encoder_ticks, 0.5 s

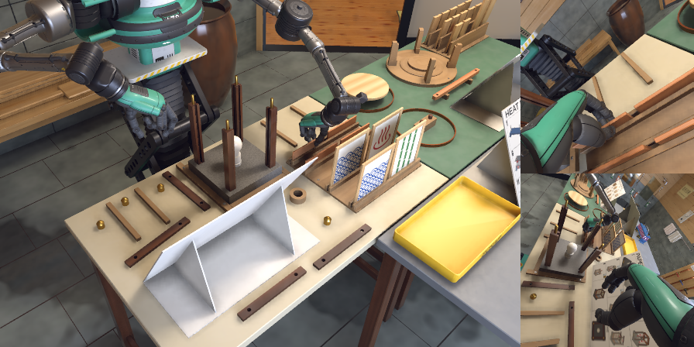R joints 79 79 -67 107 114 -72 -39, 433 -278 323, -1 0 -100, 41 91 -1, 38, tips 15 21 124, 24 73 125, 6 73 125, -10 40 66, -21 39 59. L joints 69 24 -86 43 93 -106 -159, 470 241 47, -2 -1 -100, 100 1 -2, 1, tips 15 -38 124, 24 -54 125, 5 -54 125, -10 -40 60, -21 -40 54. Torso joints 325. Base. Camera 1241 -667 980, -55 49 -67, 66 75 1
2950,2949,1291,3271,3340,1231,1602,38,15,21,124,24,73,125,6,73,125,-10,40,66,-21,39,59,2836,2317,1064,2542,3108,847,240,1,15,-38,124,24,-54,125,5,-54,125,-10,-40,60,-21,-40,54,325,0,0,2048

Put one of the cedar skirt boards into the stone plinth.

2950,2949,1291,3271,3339,1231,1603,38,15,20,124,24,73,125,5,74,125,-10,40,66,-21,39,59,2842,2397,1098,2665,3153,837,371,0,16,-54,118,22,-46,121,6,-47,121,-10,-41,57,-21,-41,52,325,0,0,2048
